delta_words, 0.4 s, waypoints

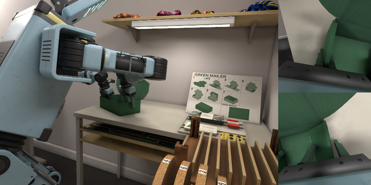R -43 274 1114, 20 95 23, 63 5 -77, 61. L -186 313 1280, 29 92 25, 64 0 -77, 9. Base. Camera 335, 1 17 98, 100 -5 0

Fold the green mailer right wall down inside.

R right 5 down 26 near 9 tipaway 2 tipright 7 close 10 L right 0 tipaway 0 close 2
